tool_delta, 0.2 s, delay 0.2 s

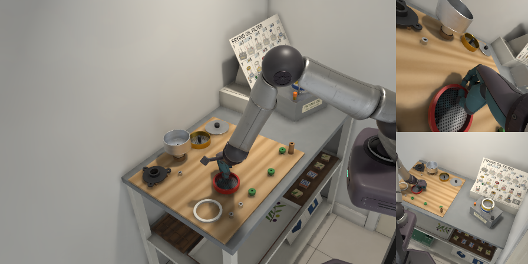R 26 888 932, 0 100 0, -25 0 97, 0, tips 18 36 106, 19 53 108, 7 44 68, -10 40 60, -21 40 54. Base. Camera 1769, -5 59 81, 100 8 0

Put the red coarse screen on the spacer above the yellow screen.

R499500484501500499501t501505497i500496497m500500496r500501497l500501497 B500500500
